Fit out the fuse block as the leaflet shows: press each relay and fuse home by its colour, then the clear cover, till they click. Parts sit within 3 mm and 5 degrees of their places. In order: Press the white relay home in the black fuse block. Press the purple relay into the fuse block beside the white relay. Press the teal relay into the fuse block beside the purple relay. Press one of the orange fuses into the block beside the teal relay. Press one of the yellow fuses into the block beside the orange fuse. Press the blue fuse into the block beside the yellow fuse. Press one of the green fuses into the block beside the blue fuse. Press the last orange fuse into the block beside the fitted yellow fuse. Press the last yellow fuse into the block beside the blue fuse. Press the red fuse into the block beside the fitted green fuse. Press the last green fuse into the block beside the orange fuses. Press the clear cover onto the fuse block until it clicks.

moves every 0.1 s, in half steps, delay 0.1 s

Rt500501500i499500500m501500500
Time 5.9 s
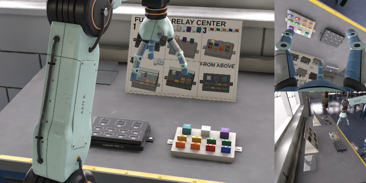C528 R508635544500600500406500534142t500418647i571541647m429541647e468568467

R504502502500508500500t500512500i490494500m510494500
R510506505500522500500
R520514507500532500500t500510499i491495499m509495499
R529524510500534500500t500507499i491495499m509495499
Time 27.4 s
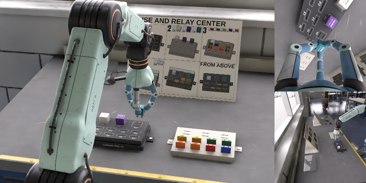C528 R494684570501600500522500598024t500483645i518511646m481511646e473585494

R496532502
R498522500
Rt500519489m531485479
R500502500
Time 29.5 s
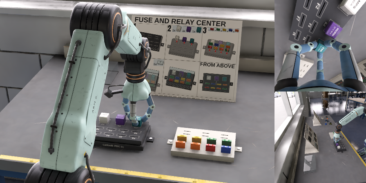C528 R492695570500600501522499598024t500483645i519509645m481510645e473588497

R500500500t500496500i503502500m497502500
R500496500
R500486500
R502476498t500497500i501501500m500501500
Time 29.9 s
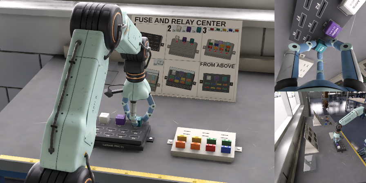C528 R492694570500600501522499598032t500478645i522511646m477512646e473588497

R517464487t500496501i501502501m500501501
R536460472t500496501m499501501
R555470455t500497501i501502501m499501501
R569484446i501501500
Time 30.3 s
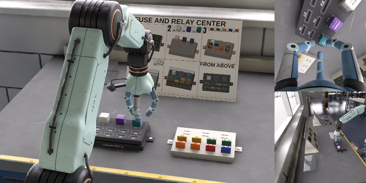C528 R496687567500600501522499598036t500474646i523513646m477513646e473584493

R576494441
R576500441498500500500t500499500
R574504440
R572514440
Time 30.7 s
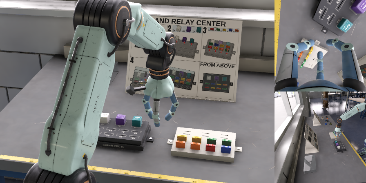C528 R512685555500600501522499598039t500473646i524514646m476513647e478581486

R559528454
R544540465
R523546481
R506542494
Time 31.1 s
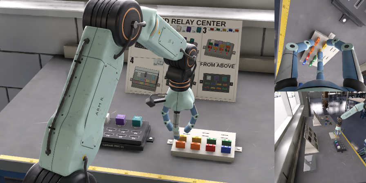C528 R525691544499600501522499598039t500472646i524514646m476513647e483581484

R500532500
R500520500
hold
hold
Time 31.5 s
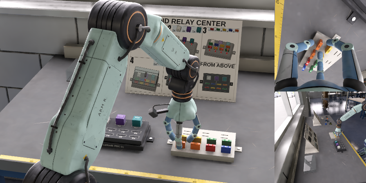C528 R526698544500600500522500598039t500472646i524514646m476513647e485584487

hold
Rt500504500i496498500m505498500
hold
R500502500t500504500i496498500m505498500
Rt500504500i496498500m505497500
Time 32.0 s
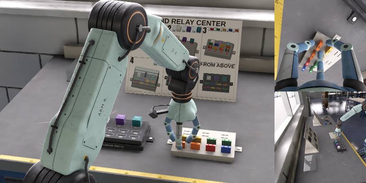C528 R526698544500600500522500598033t500475646i522513647m479512647e485584487

Rt500504500i496498500m504497500
Rt500504500i496498500m504497500
Rt500504500i496497500m505497500
Rt500504500i496497500m505497500
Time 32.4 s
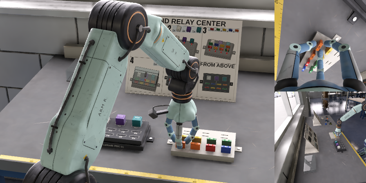C528 R526698544500600500522500598023t500480646i517510647m484509647e485584487

Rt500504500i496497500m505497500
Rt500504500i496498500m505497500
Rt500504500i495498500m505497500
Rt500499500i495497500m501499499
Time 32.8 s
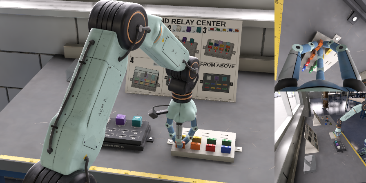C528 R526698544500600500522500598013t500484647i513508647m489506647e485584487

Ri495497500
Ri495496500
Ri494496499
Rt500505498i494496496m506497497
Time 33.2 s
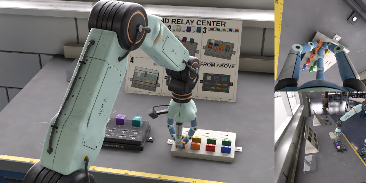C528 R526698544500600500522500598010t500482647i509506648m490506647e485584487

Rt500515493i483490487m517490489
Rt500524487i475484477m526485479
R500494500t500525485i473483475m527484477
R500482500
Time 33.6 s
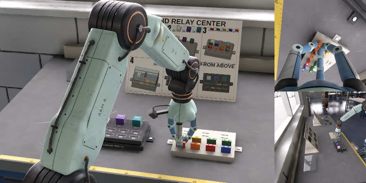C528 R526698544500600500522500598003t500485646i505504645m494504645e485584487

R498462502
R496442502
R479434511
R454440523
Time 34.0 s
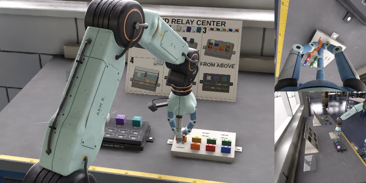C528 R526690544500600501522499598002t500486646i504504645m494504644e483581484

R432456536
R419478541
R415492545
R415502545
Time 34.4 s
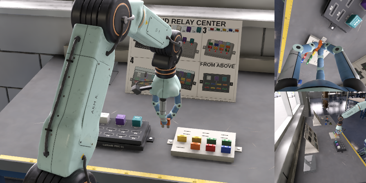C528 R512681551500600500522500598002t500486645i504504645m494504644e476578482

R421510539
R432520534
R452530523
R477538511
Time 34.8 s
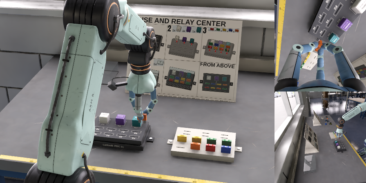C528 R495683559501600500522500598002t500486645i504504645m494504644e472579486

R494536504
R500528500
R500516500
hold
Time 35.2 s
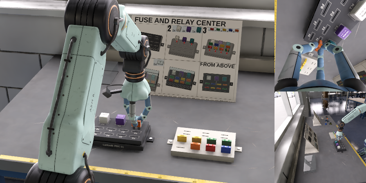C528 R492690561500600500522500598002t500486645i504504645m494504644e472581490

R500500500
hold
hold
R500504502
R498510502
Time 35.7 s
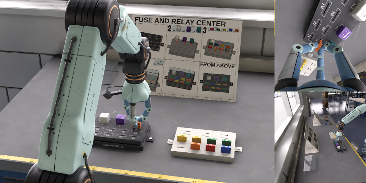C528 R492691561500600501522499598002t500486645i504504645m494504644e472582490

R498516502498500500500
R500520500
R500522500
R500524500
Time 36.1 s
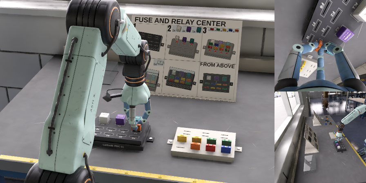C528 R492694561500600500522500598002t500486645i504504645m494505644e472583492

R500524498
R500526498t500522487
hold
hold
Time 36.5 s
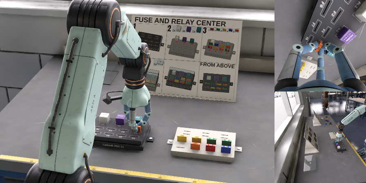C528 R492696561500600500522500598002t500487645i504505645m494505644e472584493

R500510500t500517491i479486483m520487485
R500502498t500506497i492495495m507495495
R500502498t500499500i501500500m499500500
R500502500t500497500i502501500m498501500
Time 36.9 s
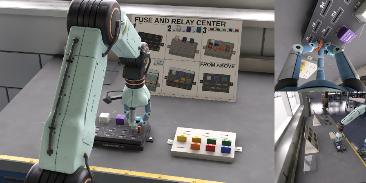C528 R492695561500600500522500598004t500486645i505505646m494506645e472584493

R500500500t500495500i504502500m496502500
Rt500493500i509504500m493503500
R500498498t500494501i511504500m492503501
R500494500t500500501m493502502
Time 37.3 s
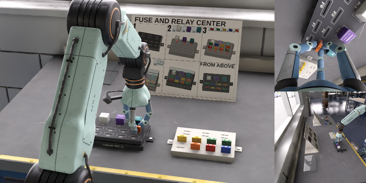C528 R492695561500600500522500598016t500479645i511508646m489508645e472584493

R500484500i504501501
R504474500
R524462494
R549456487
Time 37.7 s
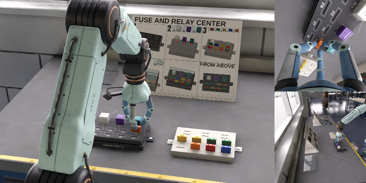C528 R493691561500600500522500598023t500480646i517510647m484510647e472582491

R577466481
R594484478
R600500474
R600510474
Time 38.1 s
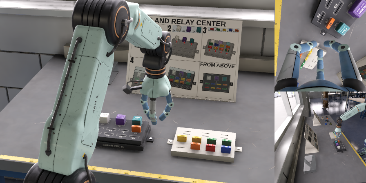C528 R510685556500600500522500598023t500480646i517510647m484510647e476581488

R586524477
R567538482
R539546490
R514546497
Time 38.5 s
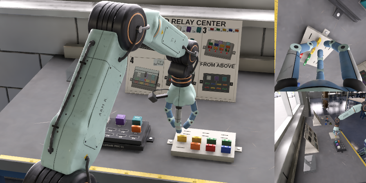C528 R527691552499600500522501598023t500480646i517510647m483510647e485585489

R502536498
R500522500
R498512500
hold
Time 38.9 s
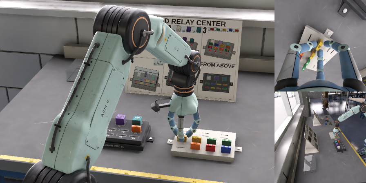C528 R528698552500600500522500598023t500480646i517510647m483510647e487588492

hold
hold
Rt500504500i496497500m504498500
hold
Rt500504500i496497500m504497500
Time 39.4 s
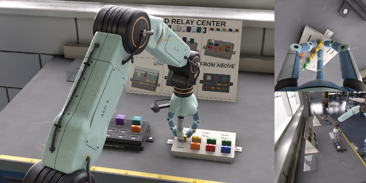C528 R528698552500600500522500598021t500481646i516510647m484509647e487589492

Rt500504501i495497500m505497500
Rt500502500i495497500
Rt500499500i495497500m505497500
Ri494496499m500499499
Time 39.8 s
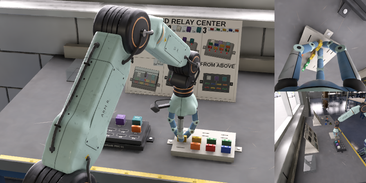C528 R528698552500600500522500598012t500485647i511507647m489507647e487588492

Rt500503499i497498498m502498498
Rt500513494i487492491m513492491
Rt500522489i478486482m524486483
Rt500527484i473482476m528483477
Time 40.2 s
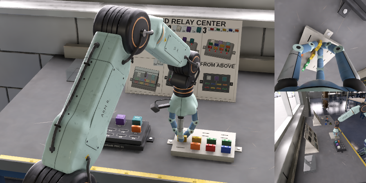C528 R528698552500600500522500598006t500485647i507505646m492505645e487589492

hold
R500492500t500525485i474483477
R500478500
R498456502
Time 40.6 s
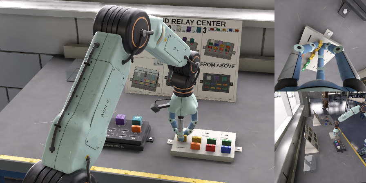C528 R528698552500600500522500598003t500487646i505505645m495505644e487588492

R490432503
R465428508
R433444516
R408466522
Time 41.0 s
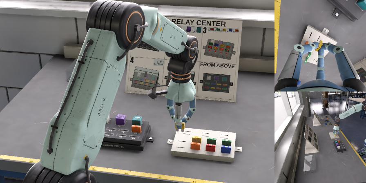C528 R524685553500600500522500598003t500487646i505505645m495505644e483583487

R396484526
R394496525
R396502526
R398506526
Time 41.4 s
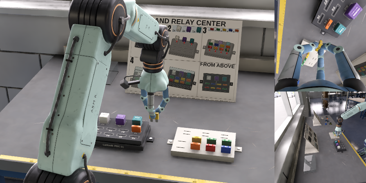C528 R503681558501600500522500598003t500487646i505505645m495505644e474579486

R410516522
R433528516
R461540510502500502500
R486540505
